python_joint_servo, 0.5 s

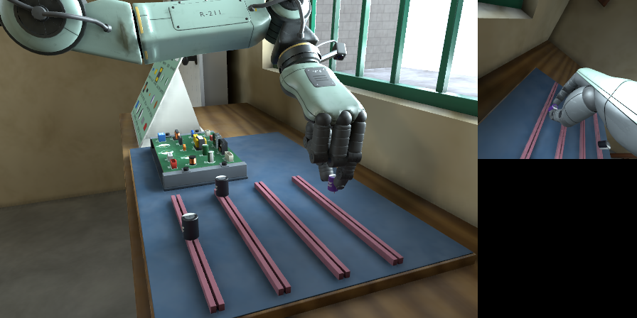R joints -5 47 49 -40 -92 85, 780 -74 82, 2 -6 -100, 12 -99 6, 2, tips 19 41 148, 22 72 150, 8 53 78, -13 50 70. Torso joints 696. Base. Camera 551 -527 291, 18 92 -35, 98 -19 -2
arm.servo_j([-0.089, 0.813, 0.851, -0.706, -1.613, 1.489])
arm.gripper.move(0.002)
arm.move_thumb(0.019, 0.041, 0.148)
arm.move_index(0.022, 0.072, 0.150)
arm.move_middle(0.008, 0.053, 0.078)
arm.move_ring(-0.013, 0.050, 0.070)
torso.move(0.696)
base.move(0.000, 0.000, 0.000)

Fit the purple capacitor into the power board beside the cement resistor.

arm.servo_j([-0.108, 0.621, 1.278, -0.659, -1.603, 1.112])
arm.gripper.move(0.000)
arm.move_thumb(0.020, 0.046, 0.147)
arm.move_index(0.022, 0.067, 0.148)
